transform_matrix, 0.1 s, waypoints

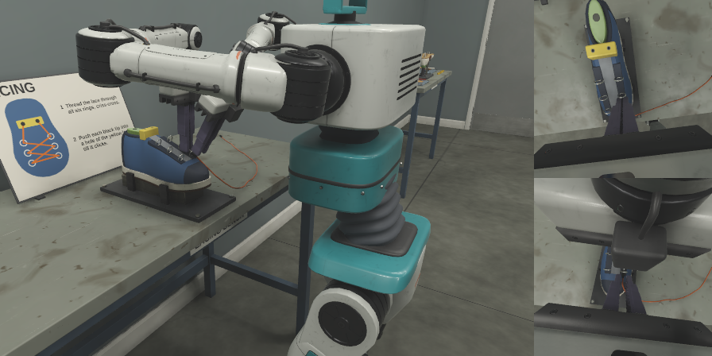R 395 63 997, 53 -1 -85, -3 -100 -1, 12. L 440 63 995, 7 0 -100, -2 -100 0, 2. Base. Camera -227 812 1301, 46 -81 -37, -86 -50 1
right matrix: 0.847 -0.030 0.531 0.395 -0.029 -1.000 -0.010 0.063 0.531 -0.007 -0.848 0.997; gripper: 0.012
left matrix: 0.997 -0.022 0.069 0.440 -0.022 -1.000 -0.004 0.063 0.069 0.003 -0.998 0.995; gripper: 0.002
base: 0.000 0.000 0.000

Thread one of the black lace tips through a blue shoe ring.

right matrix: 0.812 -0.028 0.583 0.383 -0.026 -1.000 -0.012 0.064 0.583 -0.005 -0.812 0.999; gripper: 0.020
left matrix: 0.982 -0.023 0.186 0.440 -0.022 -1.000 -0.006 0.063 0.186 0.002 -0.983 0.999; gripper: 0.000
